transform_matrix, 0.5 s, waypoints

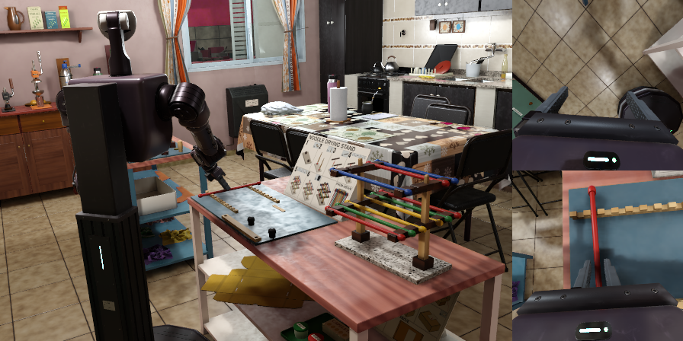R 652 -66 39, 39 -35 -85, -65 -76 1, 24. L 386 463 64, 12 8 -99, 0 -100 -8, 110. Base. Camera -1305 -993 725, 89 35 -27, 35 -93 -5
right matrix: 0.647 -0.653 0.394 0.652 -0.552 -0.758 -0.348 -0.066 0.526 0.008 -0.850 0.039; gripper: 0.024
left matrix: 0.992 0.005 0.125 0.386 -0.006 -0.996 0.085 0.463 0.125 -0.085 -0.989 0.064; gripper: 0.110
base: 0.000 0.000 0.000

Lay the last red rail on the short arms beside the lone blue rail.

right matrix: 0.647 -0.652 0.395 0.651 -0.553 -0.758 -0.347 -0.065 0.526 0.006 -0.851 0.028
left matrix: 0.992 0.005 0.125 0.386 -0.006 -0.996 0.085 0.463 0.125 -0.085 -0.988 0.065
